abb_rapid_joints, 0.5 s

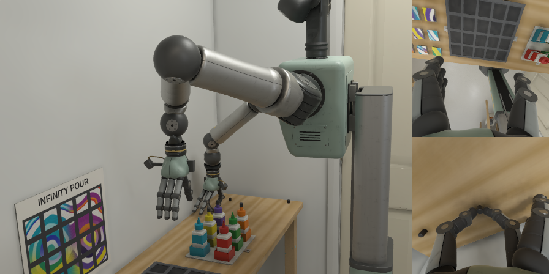R joints 74 40 -122 53 -47 14 51, 569 -443 841, 0 1 -100, 48 88 0, 9, tips 0 -15 145, 23 95 136, 0 12 147, -23 95 136. L joints 127 54 -133 134 -68 7 -107, 392 274 1125, 0 0 -100, 0 -100 0, 126, tips 0 76 145, 23 -74 147, 0 -74 147, -23 -74 147. Torso joints 907. Base. Camera -159 1394 1575, 37 -91 -20, -93 -37 -4
T_ROB_R: MoveAbsJ [74.2,39.6,-122.5,52.9,-47.5,13.7,51.1], vmax, fine, tool0;
T_ROB_R: g_MoveTo 9.0;
T_ROB_R: Set_thumb [0.0,-14.9,144.9];
T_ROB_R: Set_index [23.0,95.0,135.5];
T_ROB_R: Set_middle [0.0,11.8,146.5];
T_ROB_R: Set_ring [-23.0,94.9,135.8];
T_ROB_L: MoveAbsJ [127.4,54.4,-133.3,133.7,-67.6,7.2,-107.3], vmax, fine, tool0;
T_ROB_L: g_MoveTo 126.1;
T_ROB_L: Set_thumb [0.0,75.7,144.9];
T_ROB_L: Set_index [23.0,-74.1,146.5];
T_ROB_L: Set_middle [0.0,-74.1,146.5];
T_ROB_L: Set_ring [-23.0,-74.1,146.5];
Set_torso [907.0];
Set_base [0.0,0.0,0.0];

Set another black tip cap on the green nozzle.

T_ROB_R: MoveAbsJ [77.1,42.8,-121.4,60.0,-49.7,10.4,52.7], vmax, fine, tool0;
T_ROB_R: g_MoveTo 0.0;
T_ROB_R: Set_thumb [0.0,-10.9,143.9];
T_ROB_R: Set_index [23.0,91.2,137.7];
T_ROB_R: Set_middle [0.0,6.8,144.9];
T_ROB_R: Set_ring [-23.0,95.1,135.8];
T_ROB_L: MoveAbsJ [127.5,54.5,-133.3,133.8,-67.6,7.2,-107.3], vmax, fine, tool0;
Set_base [0.2,0.1,0.0];
